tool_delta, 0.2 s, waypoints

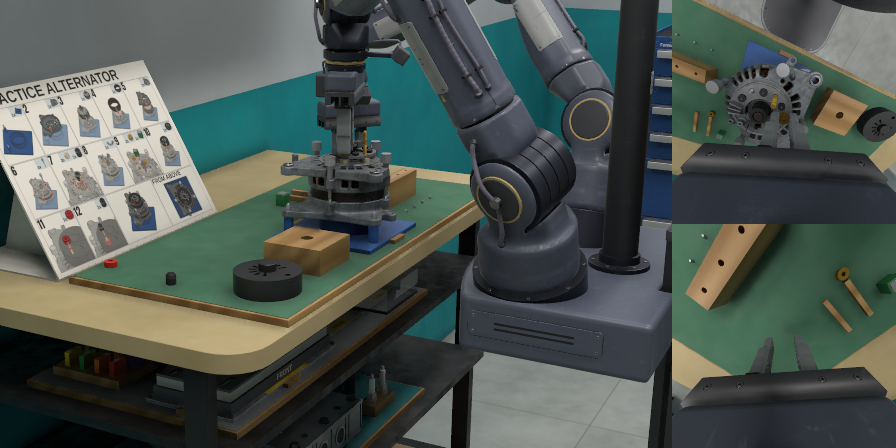R 27 485 2063, 0 100 0, -93 0 -37, 30. L 17 380 1751, 0 100 0, -17 0 -99, 14. Base. Camera 547, 0 28 96, 100 -1 0

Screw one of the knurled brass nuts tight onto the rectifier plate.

R500500500 L500500501500500543514 B500500500
